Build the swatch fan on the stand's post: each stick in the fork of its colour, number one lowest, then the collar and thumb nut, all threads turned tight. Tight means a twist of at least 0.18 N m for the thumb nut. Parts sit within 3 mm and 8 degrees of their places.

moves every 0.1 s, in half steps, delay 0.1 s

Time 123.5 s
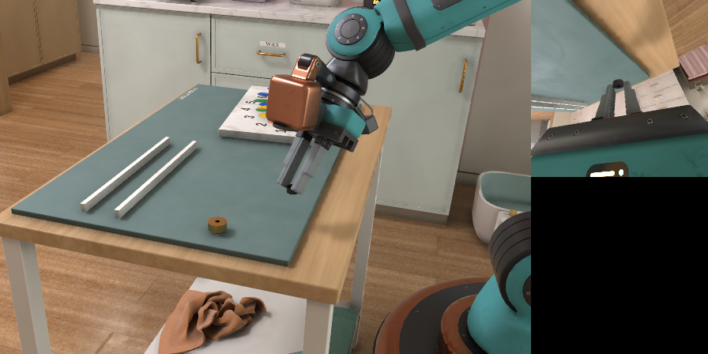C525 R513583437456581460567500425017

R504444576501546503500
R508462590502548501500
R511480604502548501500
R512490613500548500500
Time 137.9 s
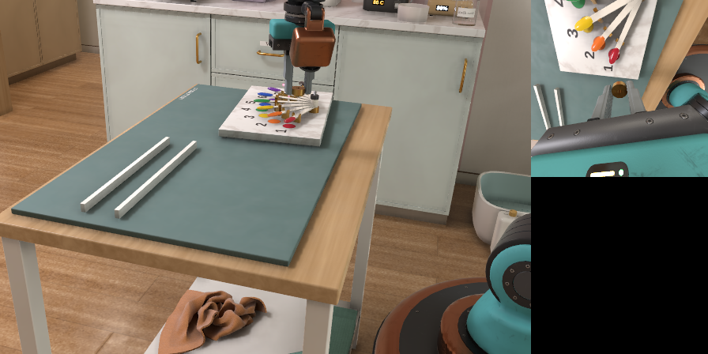C525 R520574514500600499598501518025

R544500631502488501500
R544502626503488499500
R537506609503490499500
R531508586503492499500
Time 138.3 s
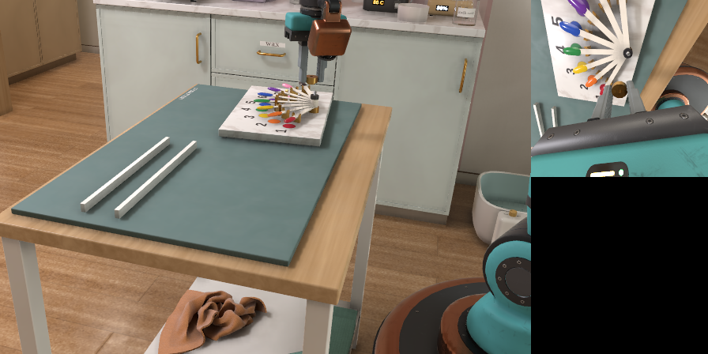C525 R527574536499600500597501525025

R518508551
hold
hold
hold
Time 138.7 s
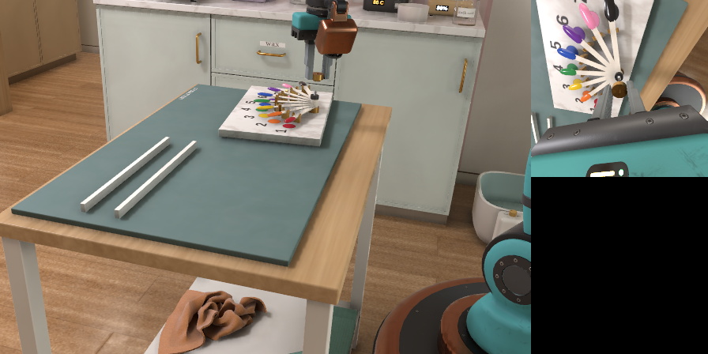C525 R530576545500600500596500528025

hold
hold
R501498496
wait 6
R499510504
R497520508
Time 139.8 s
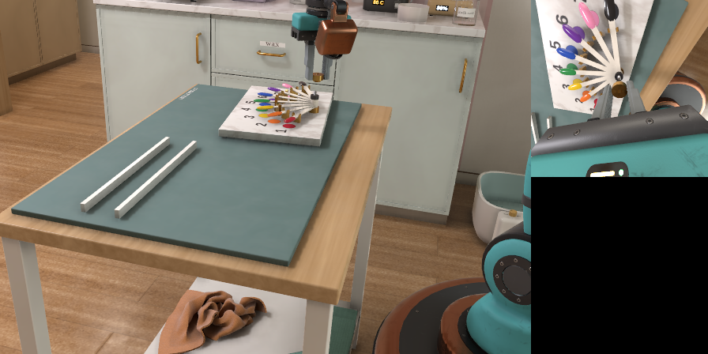C525 R530576545500600500596500528025

R499528508
R501524504
R502518501
R501514498
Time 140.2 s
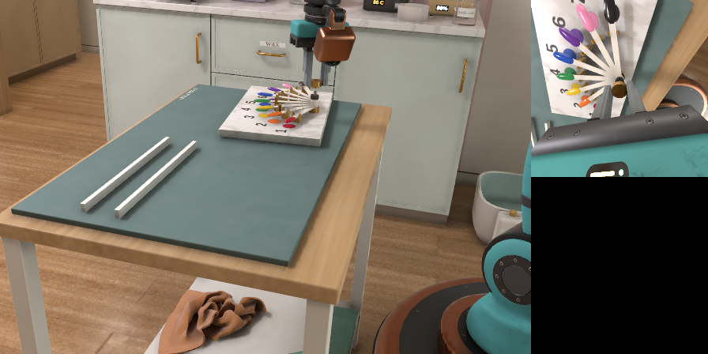C525 R530580546500600500596500528025

R501512498
R501510498
R501506498
R501502498
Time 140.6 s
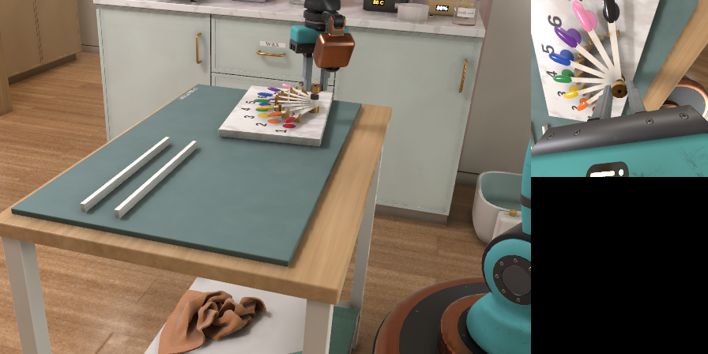C525 R530583546500600500596500528025

hold
hold
R501502498500546500500
R501502498500592500500
R501502498499630502500
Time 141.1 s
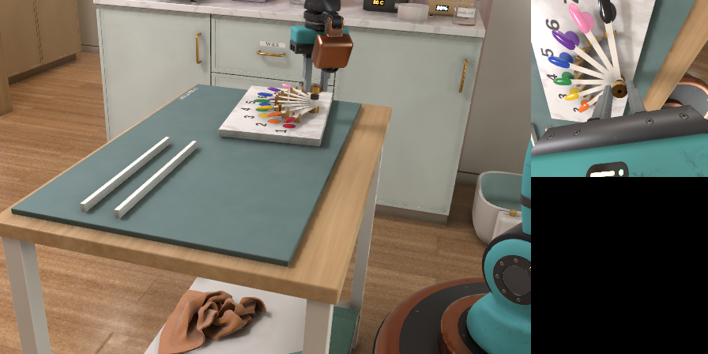C525 R530583546500600501600500507025

R501502498499640502500
R501502498499642502500
R499502497499642502500
R499502497499642502500
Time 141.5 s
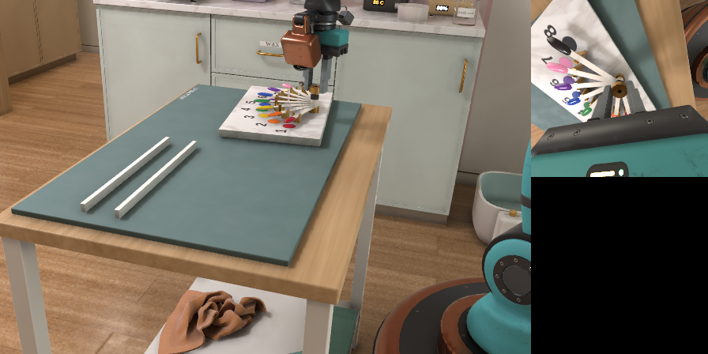C525 R530583546500600500573500432025

R499502497499642502500
R498502499500642500500
R500502500502642501500
R500500500502644501500
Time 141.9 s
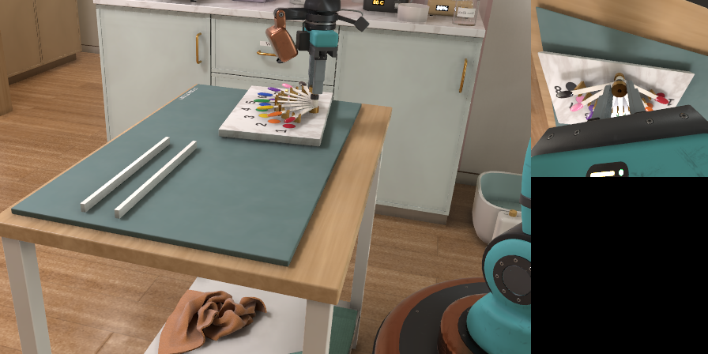C525 R530583546500600499498499400024

R500500500502644501504
R501500498500642500500
R501500498500642500500
R501500498500642500500
